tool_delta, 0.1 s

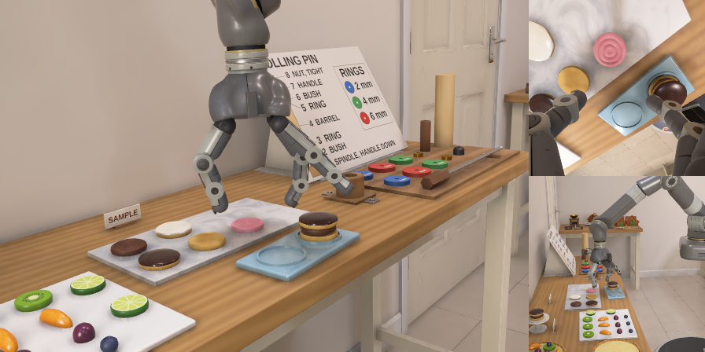R -24 214 749, 1 100 -1, 100 -1 8, 80, tips 0 -53 176, 30 123 159, 0 50 178, -30 123 159. Camera 292, -1 24 97, 100 6 0

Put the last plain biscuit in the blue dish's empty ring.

R503455506501500500500t500500500i500502498m500500500r500502498
